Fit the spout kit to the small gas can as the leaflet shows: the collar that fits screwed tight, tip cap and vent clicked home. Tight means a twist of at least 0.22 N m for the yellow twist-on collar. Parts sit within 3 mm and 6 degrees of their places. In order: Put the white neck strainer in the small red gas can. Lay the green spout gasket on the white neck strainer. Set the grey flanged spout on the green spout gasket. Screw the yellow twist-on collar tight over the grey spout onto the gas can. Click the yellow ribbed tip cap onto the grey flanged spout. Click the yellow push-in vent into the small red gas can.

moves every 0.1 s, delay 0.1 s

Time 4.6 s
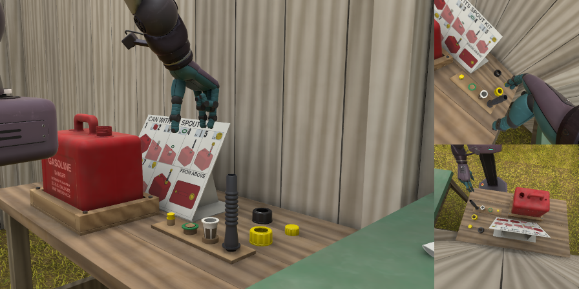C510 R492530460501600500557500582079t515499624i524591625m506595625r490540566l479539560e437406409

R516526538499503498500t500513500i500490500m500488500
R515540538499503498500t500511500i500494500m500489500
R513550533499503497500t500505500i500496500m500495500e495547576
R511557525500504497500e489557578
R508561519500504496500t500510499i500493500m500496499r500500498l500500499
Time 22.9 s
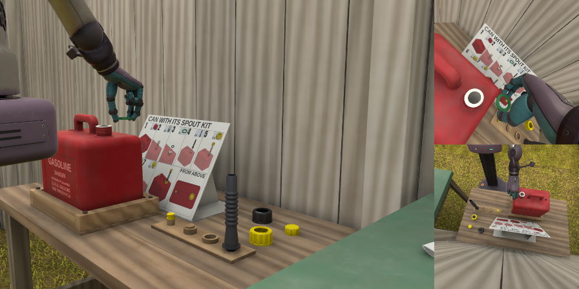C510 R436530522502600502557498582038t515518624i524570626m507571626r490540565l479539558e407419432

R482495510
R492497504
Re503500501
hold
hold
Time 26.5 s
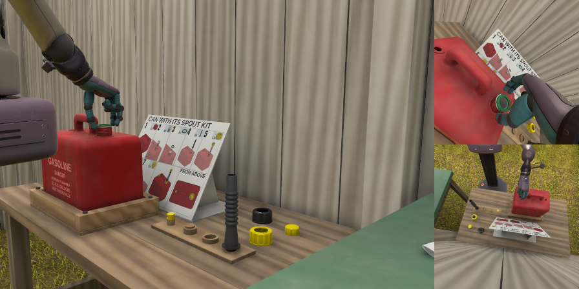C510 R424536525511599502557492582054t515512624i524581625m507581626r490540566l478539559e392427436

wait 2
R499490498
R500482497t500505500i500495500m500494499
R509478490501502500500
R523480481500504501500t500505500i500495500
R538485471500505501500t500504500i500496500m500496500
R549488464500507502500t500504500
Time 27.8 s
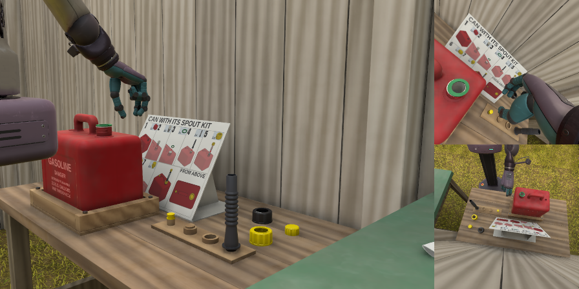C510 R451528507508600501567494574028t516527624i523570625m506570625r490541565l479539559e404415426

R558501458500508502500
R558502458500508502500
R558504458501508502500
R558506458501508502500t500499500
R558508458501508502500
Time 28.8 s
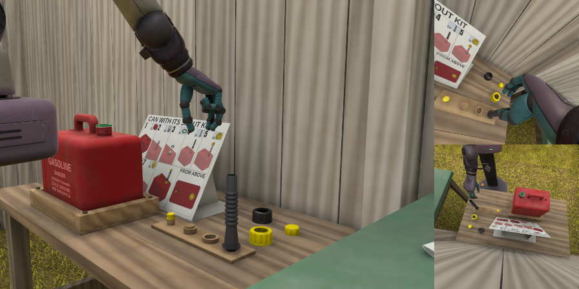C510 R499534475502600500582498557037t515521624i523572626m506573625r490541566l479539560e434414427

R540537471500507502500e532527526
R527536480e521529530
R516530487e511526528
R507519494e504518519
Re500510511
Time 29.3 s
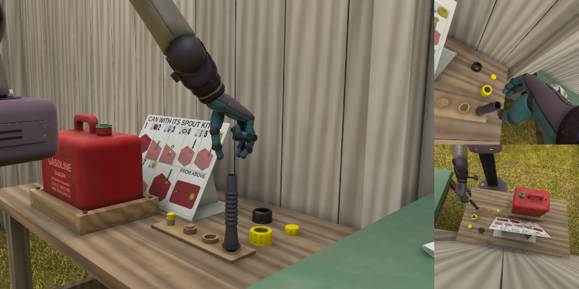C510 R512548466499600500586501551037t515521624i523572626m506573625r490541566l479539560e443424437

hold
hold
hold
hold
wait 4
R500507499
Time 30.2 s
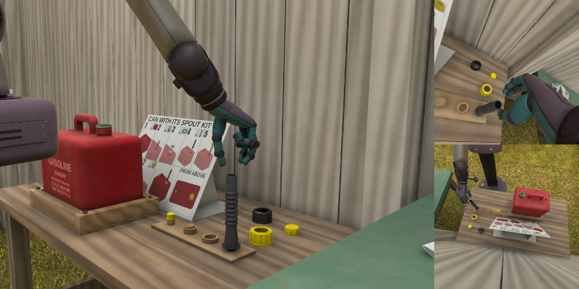C510 R513550466500600500586500551037t515521624i523572626m506573625r490541566l479539560e443425438

R499514498501501500500
R499521499
R499523499
R500522499
R500519498
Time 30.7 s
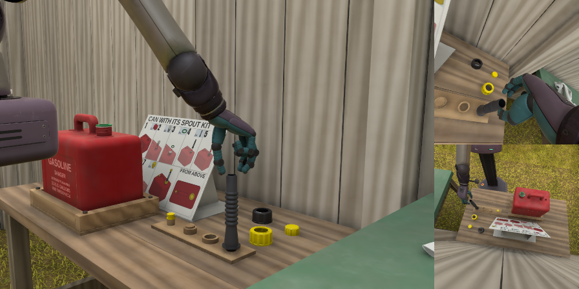C510 R513556466500600500587500550037t515521624i523572626m506573625r490541566l479539560e442432445

R500513499
hold
hold
Rt500505500i500494500m500495500
hold
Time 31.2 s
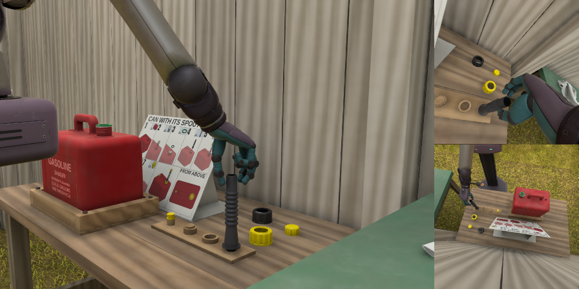C510 R513561466500600500587500550037t515521624i523572626m506573625r490541566l479539560e442436447

Ri500494500m500495500
Rt500504500i500494500m500495500
Rt500504500i500494500m500495500
Ri500494500m500495500
Rt500504500i500494500m500495500
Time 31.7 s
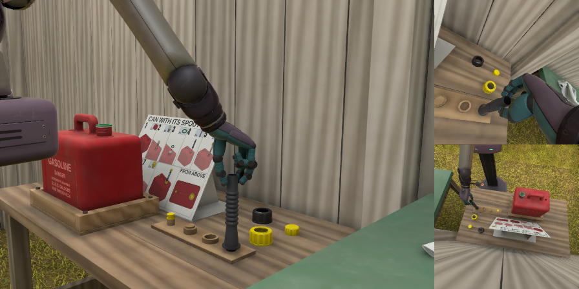C510 R513561466500600500587500550021t515528624i524562626m506565625r490541566l479539560e442436447

Rt500499500i500499500m500495500
Ri500500499m500495500
Rt501504499i500496499m500499499
Rt501511498i499493499m500498499r500500499l500500499
Rr500500497l501500497
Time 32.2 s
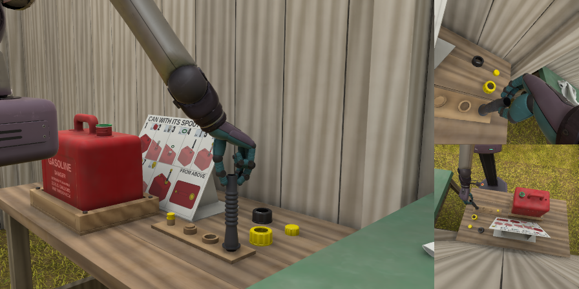C510 R513561466500600500587500550019t515526625i524560626m506560626r490541566l479539560e442436447

Rt501511497i499494498m500497498
Rt501511497i499493497m500496498r500500497
Rr500500497l500500497
hold
Rr500500497
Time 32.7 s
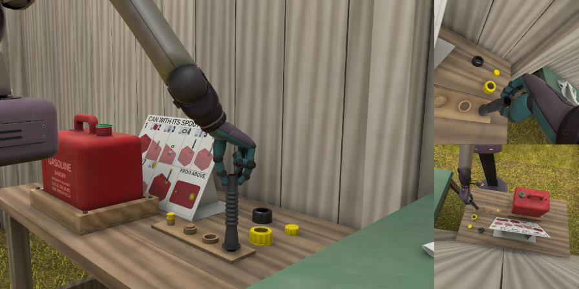C510 R513561466500600500587500550017t514528624i524559626m506561625r490540561l479539555e442436447

Rt502512497r500500497l500501498
Ri498493498l501501498
R500494499m500495498r499501497l500501498
R500486499i498492498
R500476499l500501499
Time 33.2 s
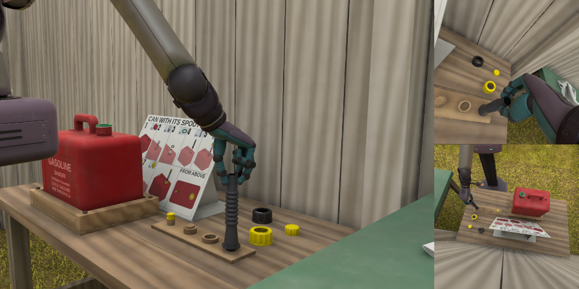C510 R513559466500600500587500550017t515528624i524559626m506561625r490541557l479540552e442434446

R500469499t502513497r500501499l500501499
R497463500500499500500
R494456503500497500500
R486450509500495500500i499491497r500502499
R478446517500493500500t502514497
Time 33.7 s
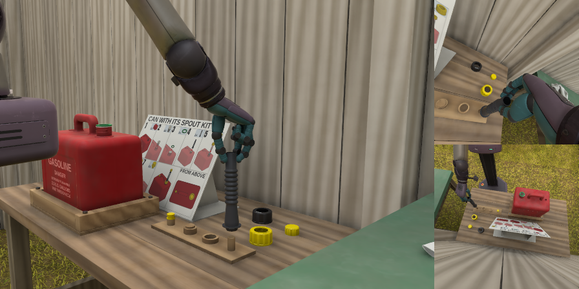C510 R511544467500600501585500552017t515528624i524559626m506561625r490542556l478541551e442420432

R469446524500492500500t502514496
R462448529500492500500
R458452533500492500500
R455456535499492500500
R453459536499492500500
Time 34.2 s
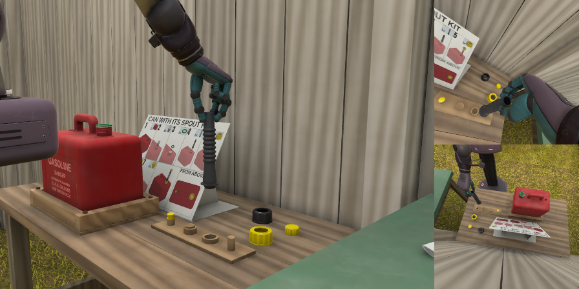C510 R496523479500600500579499561017t515529624i525559626m506561625r490543556l478541551e437407412

R451462537500492500500
R450464538500492500500
R449466539500492501500
R449467540500492501500i497490496
R449468540500492501500
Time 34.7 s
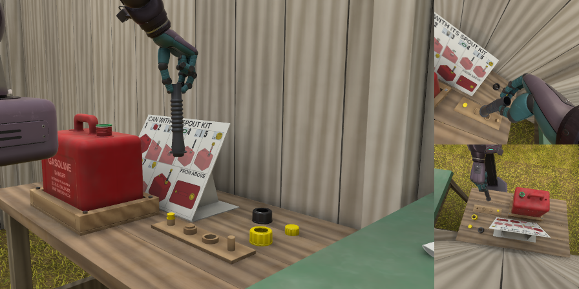C510 R475509494500600500572500570017t515529624i525559626m506561625r490543556l478541551e432404406

R448470540500492500500
R447471540500492500500
R447473540501492500500
R447474540501492501500
R448476540501493501500
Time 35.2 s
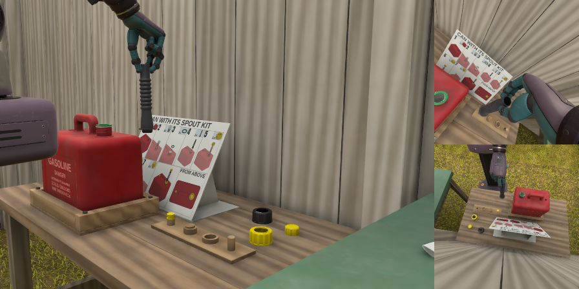C510 R453497511500600500563500577017t515528624i524559626m506561625r490543556l478541551e429405409

R449478539500493500500
R455482534500494500500e497508521
R464487527
R477492517
R488496508
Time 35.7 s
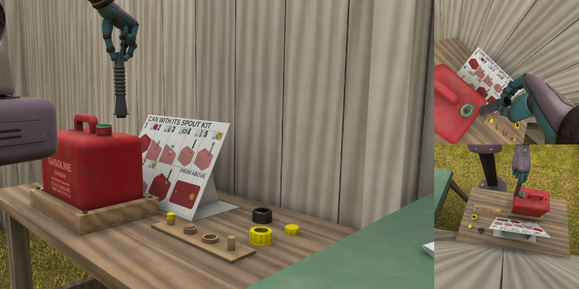C510 R435491524500600500558500582017t515528624i524559626m506561625r490543556l478541551e427408416

hold
hold
R500499499
hold
Rt503514497
hold
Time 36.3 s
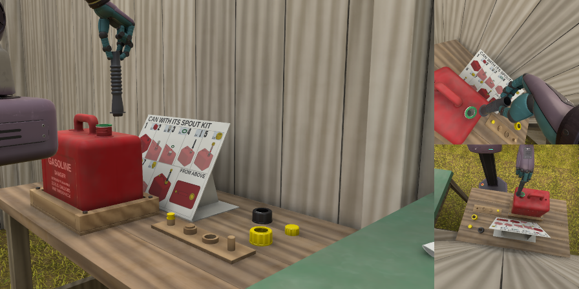C510 R434490525500600500558500582017t515528624i524559626m506561625r490543556l478541551e426408417

hold
hold
hold
R493501499
R486504499
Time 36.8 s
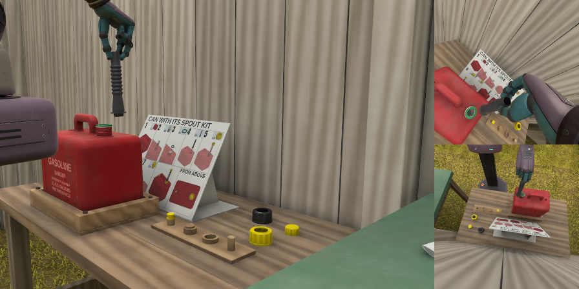C510 R434490525500600500558500582017t515528625i524559626m506560625r490543556l478541551e426408417

R479506499501500501500
R477508499
R480508499
R485509499501500501500
R491510499
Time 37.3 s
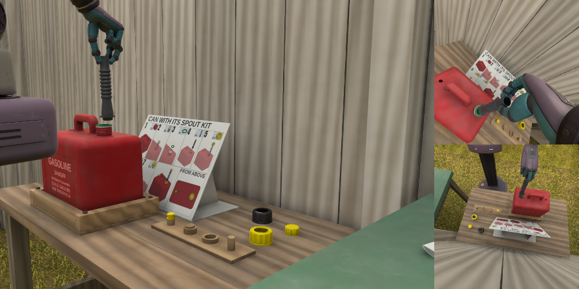C510 R425494525499600501558500582017t515528625i524559626m506560625r490543556l478541551e423409419

R496510498m500497499
R499510498
R500510498
hold
hold
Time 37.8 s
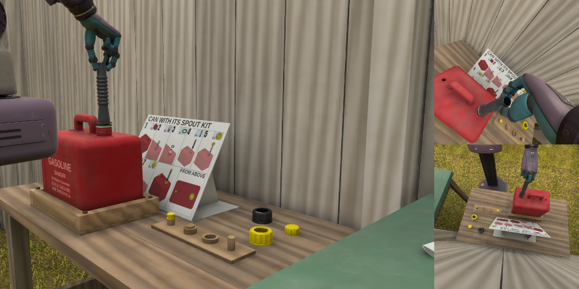C510 R424498525498600501558500582017t515528625i524559626m506560625r490543556l478541551e423409420

R500500499
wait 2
Rt501507498i499495498m500498499
Rt500499500i500499500m500499500
Rt500498500i500502500m500502500
Rt500496500i500504500m500505500
Rt500491500i500514500m500512500r500499502l500499502
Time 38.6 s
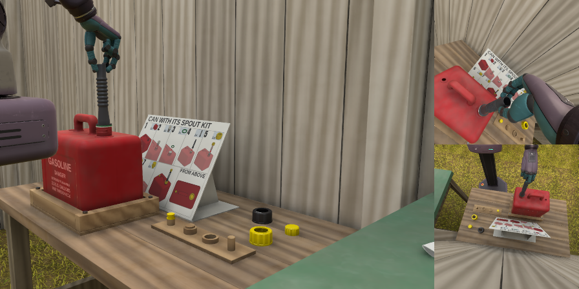C510 R424498525498600501558500582022t515525625i524561626m506562625r490543556l478541551e423409420

Ri500514500m500511500r500496504l501497503
Rt500497500i500509500r500499505l500498505
Rm500502500r500499503
Rr500501505l500500502
Rl501500502
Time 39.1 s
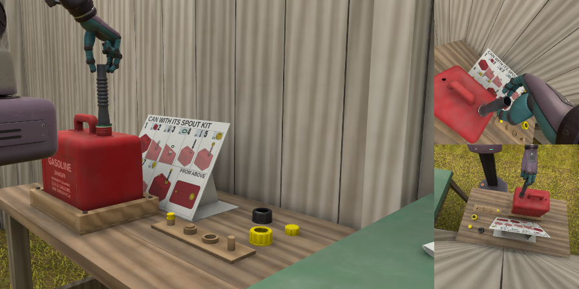C510 R424498525498600501558500582039t515520625i524574626m506573625r490541562l478539556e423409420

hold
Rr500500502l501500502
Rl500500502
Rr500499501
Rr500499501
Rl500500501
R500498498
R500490498
R500481498
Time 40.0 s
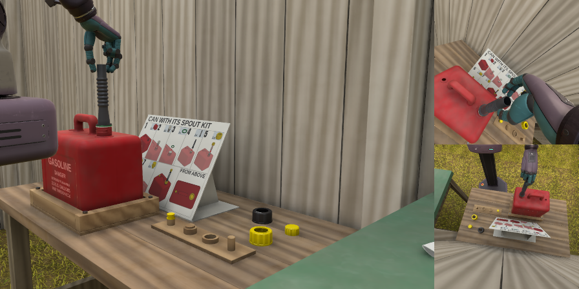C510 R424498525498600501558500582038t515520625i524573626m506573625r490540566l478539560e423409420

R501472498
R503470497t500496500i500504500m500505500
R514475493501498501500t500485500i500515500m500516500
R528485487501497502500m500515500
R544499480502496504500
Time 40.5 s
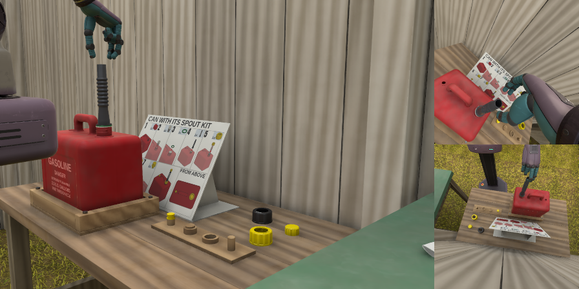C510 R428488524498600502556500583062t515509625i524585626m507585626r490540566l478539560e425407415

R554510476502495505500
R559520474502494506500
R560526473502494506500
R559530474503494506500
R558532474503495506500
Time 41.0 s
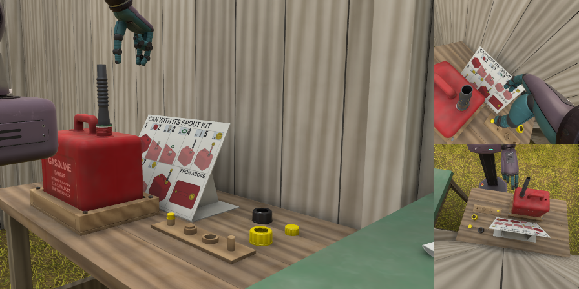C510 R451496515489599504549502587069t515505625i524588626m507588625r490540566l478539560e435405408

R557535474503495506500
R557536475503494506500
R556538475503494506500e564519488
R555539476503494505500e570526485
R554540476503494505500e572532481
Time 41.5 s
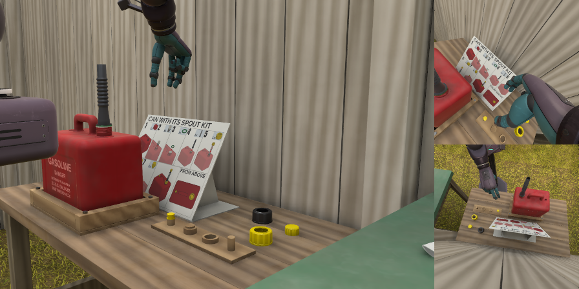C510 R474511506481598506542503591069t515505625i524588626m507588625r490540566l478539560e457411406

R553541476503494506500
R553542477503494506500
R552544477503495506500
R551545478503495506500
R549547478503495506500
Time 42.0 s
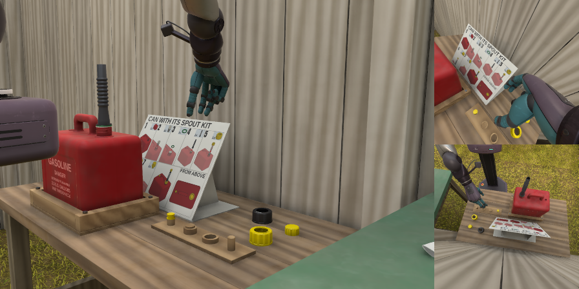C510 R495529498472596507534503594069t515505625i524588626m507588625r490540566l478539560e486429397

R548548479503494506500
R546549479503494505500
R545550480503494505500
R543552481503494505500
R542554481503494506500
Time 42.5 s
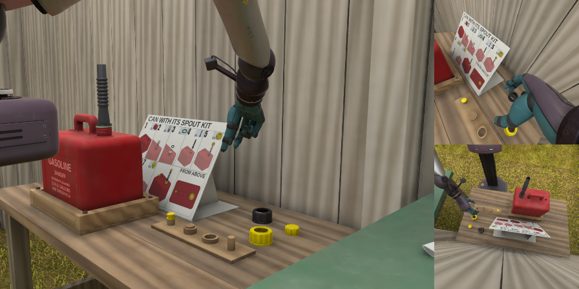C510 R515550490464593508525502597069t515505625i524588626m507588625r490540566l478539560e504456388

R540556483503494506500
R537558484503495506500
R533559486503495505500
R527560488502496504500
R521558490501496503500
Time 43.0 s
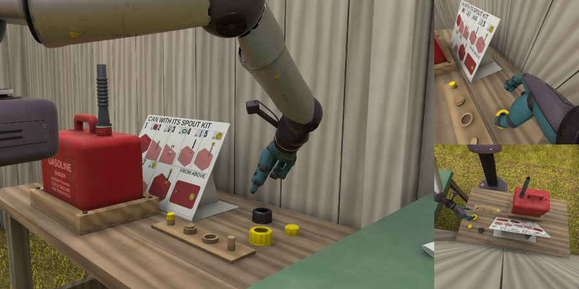C510 R530573485455589508517500598069t515505625i524588626m507588625r490540566l478539560e509486388

R513549493
R507536495
R503521497
hold
hold
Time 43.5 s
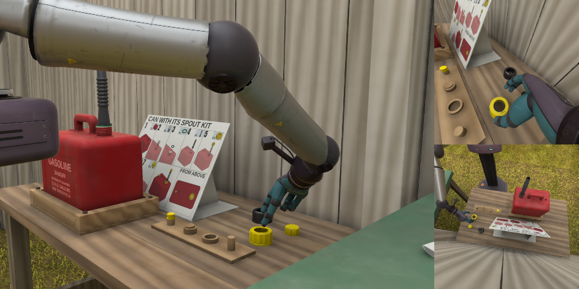C510 R534588483454588507515500599069t515505625i524588626m507588625r490540566l478539560e508499393

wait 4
R499499500
R499498501
hold
hold
R499499500
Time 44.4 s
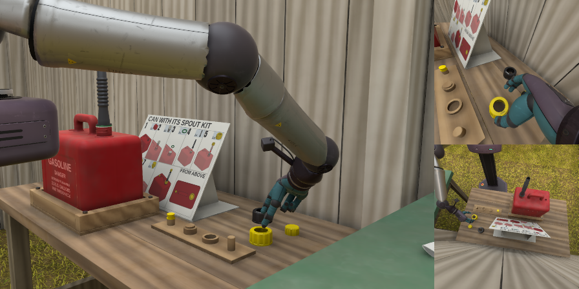C510 R534588483454588507515500599069t515505625i524588626m507588625r490540566l478539560e508499393

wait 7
R495506500501500500500
R492513501
R491520501
R494522501500500500500
R497522500
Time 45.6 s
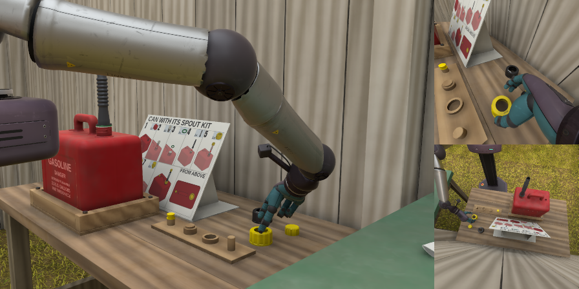C510 R532593484454588508515499599069t515505625i524588626m507588625r490540566l478539560e507503393

R498519500
R499513499
hold
hold
Rt500503500i500497500m500495500
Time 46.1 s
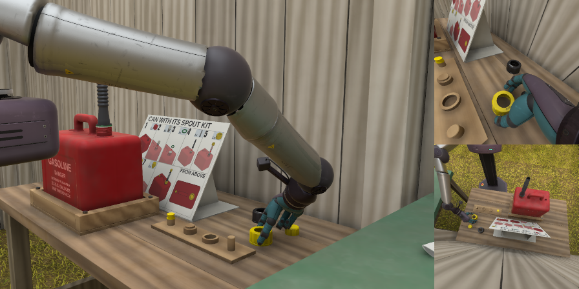C510 R531599483454588507515500599069t515505625i524588626m507588625r490540566l478539560e506507395

hold
Rt500503500m500495500
R499499500t500503500i500497500m500495500
Rt500503500i500497500m500495500
Rt500503500i500497500m500495500
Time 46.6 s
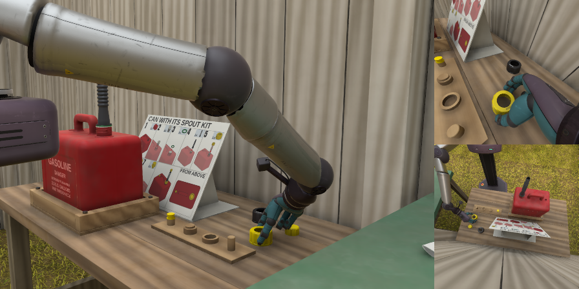C510 R531599483454588507515500599059t515509625i524584626m506581625r490540566l478539560e506507395

Rt500503500i500496500m500495500
Rt500503500i500496500m500495500
Rt500499500i500496500m500500499
Ri500494500m500501500
Ri500494500
Ri500494499
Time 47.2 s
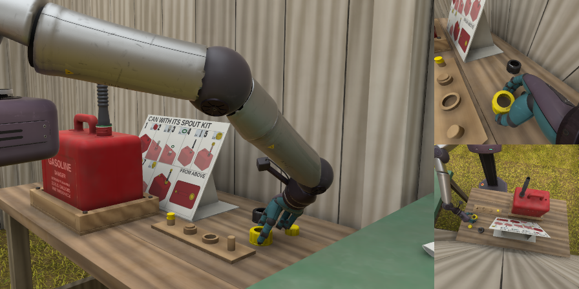C510 R531599484454588507515500599054t515508625i524576626m507579626r490540566l478539560e506507395

Rt500505499i499498499m500498499
Rt501513499i499496499m500494499r500500498l501501498
Rt501520498i499493499m500492498r500500497
Rl501500497
Rt501518498i499488498m499491498r500500497l500500497
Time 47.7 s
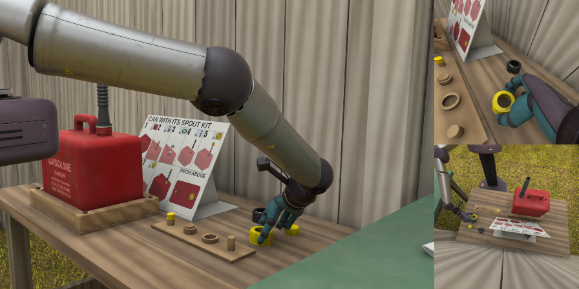C510 R531599484454588507515500599051t515511624i524576625m507577625r490540564l479540558e506507395

Rr500500497
Rl500500498
Rt502519498m500491498r500500497l501501498
hold
Rr500501497l500501498
hold
R499494500t501519498r499501498l500500498
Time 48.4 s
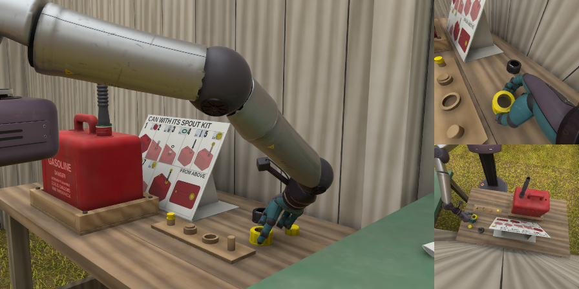C510 R531599484454588507515500599050t515511624i524575625m506576625r491541558l479541553e506507395

R498485500
R497472501500499500500
R494458502500497500500r500501499l500501499
R488446506500495500500e507462490
R481439509500494500500
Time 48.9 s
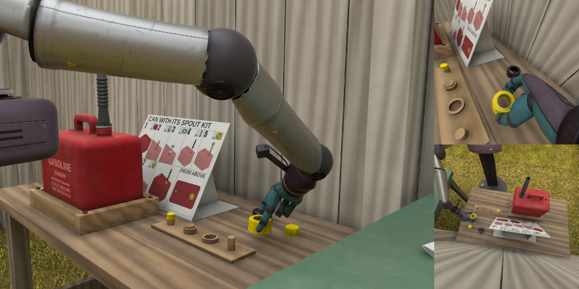C510 R530587484453588506513500599050t515511624i524575625m506576625r490542556l478541551e508498392

R474436513500493500500
R468436516500493500500
R464438518500493500500
R461441520500493500500
R459443521500492501500
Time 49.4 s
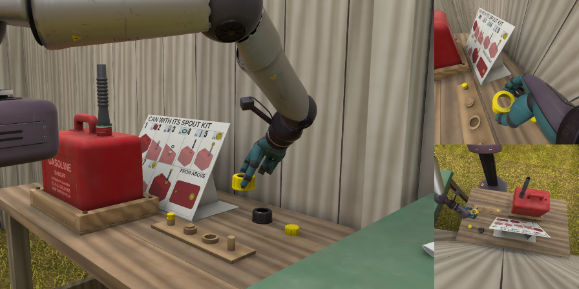C510 R517562490454589502503500600050t515511624i524575625m506576625r490542556l478542551e509478391

R458444522500492501500
R456445522500493501500
R455446523500493500500
R454448523500493500500
R453449524500493500500e488470516
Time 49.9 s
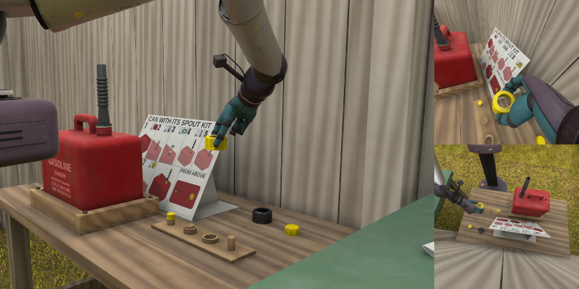C510 R499539499453588497493500600050t515511624i524575625m506576625r490542556l478542551e504461396

R452450525500493500500
R451451525500493500500
R451451525500493500500
R450452525500493501500
R450453526500493501500
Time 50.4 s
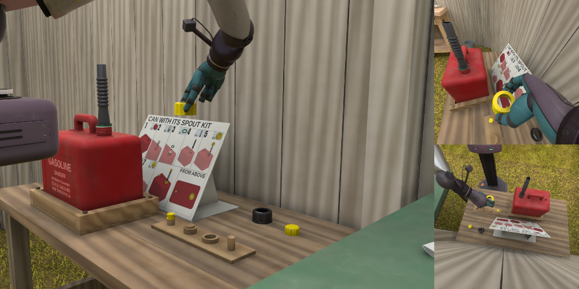C510 R479519509454588492483500599050t515511624i524575625m506576625r490542556l478542551e498449403

R449454526500493500500
R449455526501493500500
R448456526501492500500
R447457527501493500500
R447458527500493500500
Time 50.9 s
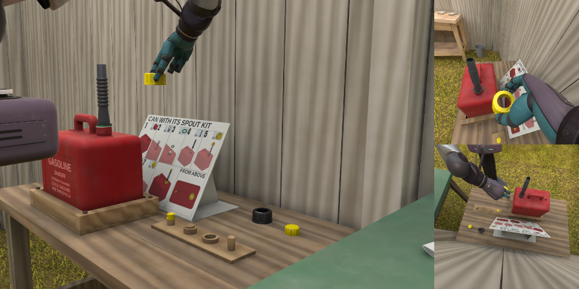C510 R456499521455588487472500596050t515511624i524575625m506576625r490542556l478542551e489441413

R446460527500493500500e476492532
R447463526500493500500
R453469523500495501500
R462478518
R475486512500498500500
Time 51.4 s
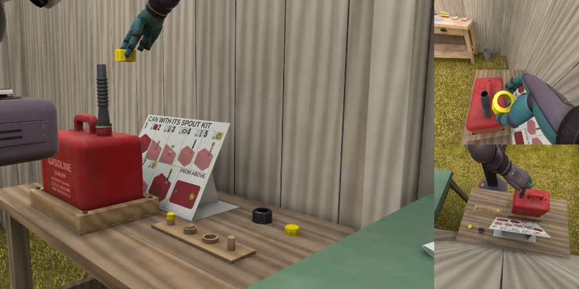C510 R437487530456588483465500594050t515511624i524575625m506576625r490542556l478542551e479438425

R487493506
R495497502501500500500
hold
R500499498
hold
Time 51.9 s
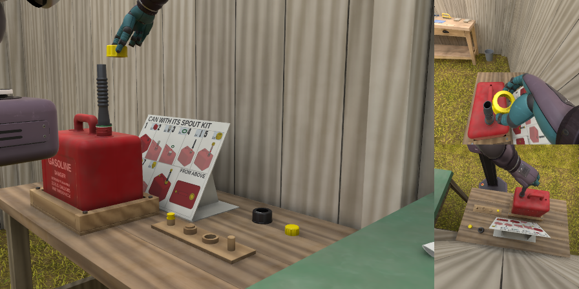C510 R434486531456588484464499593050t515511624i524575625m506576625r490542556l478542551e477437427

hold
hold
R501499498
R501499497
hold
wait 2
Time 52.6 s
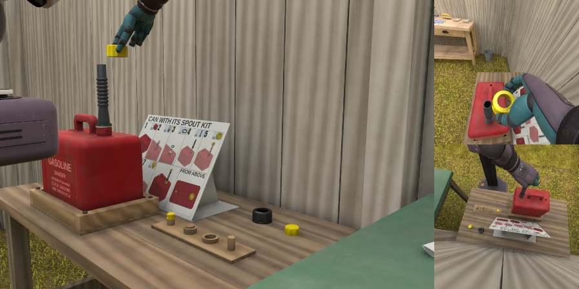C510 R434486531456588484464499593050t515511624i524575625m506576625r490542556l478542551e477437426

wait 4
Rt500519498i499490499r500501499
hold
Re494495502
R500500498e488489502
Re481483503
Re479482504
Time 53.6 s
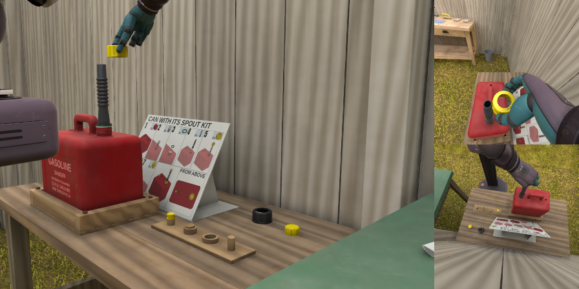C510 R434486531456588484464499593050t514511624i524575626m506576625r490543556l478542551e474434426

Re477482504
R501498499500500500500e477484505
Re480487505
hold
hold
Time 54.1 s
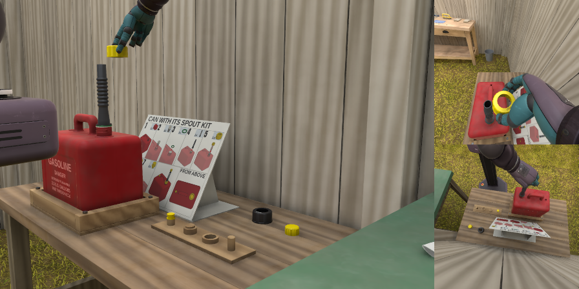C510 R434486531456588483464500593050t514511624i524575626m506576625r490543556l478542551e465428427

hold
hold
hold
Rt502519498m500491497
hold
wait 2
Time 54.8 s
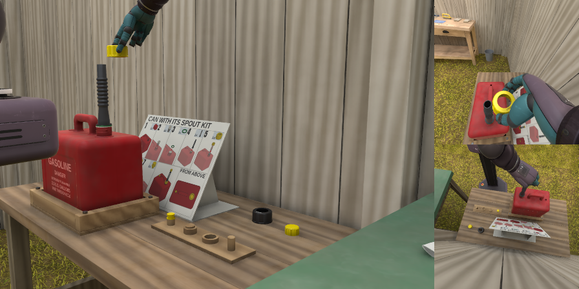C510 R434486531456588483464500593050t514511624i524575626m506576625r490543556l478542551e465428427

R491502494500500499500
R482505489
R473511485499500498500
R471517484499500498500
R478527488
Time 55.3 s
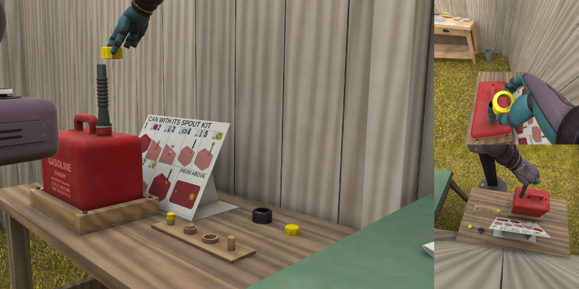C510 R429488528457589483464501593050t514511624i524575626m506576625r490543556l478542551e463424425

R488534493500500499500
R496539497
R500541498
R500541498
R500541498
